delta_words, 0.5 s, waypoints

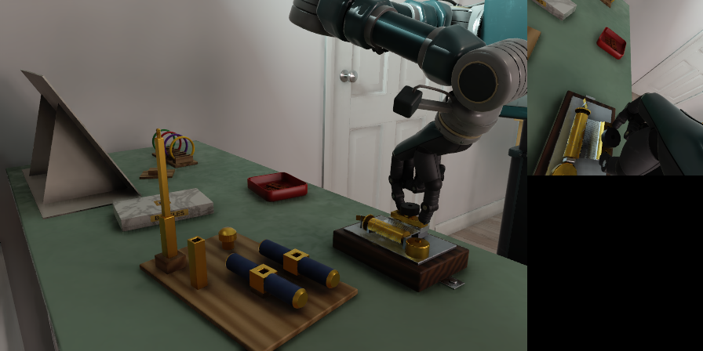R 214 229 574, 0 100 -1, -30 1 95, 24, tips 15 20 124, 15 74 125, 6 43 75, -10 40 66, -21 39 60. Base. Camera 1143, -1 29 96, 100 2 0

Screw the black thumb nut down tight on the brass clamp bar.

R right 1 up 1 away 4 ccw 65 close 23t501518496i501483497m500500497r500500497l501500498 B499500498
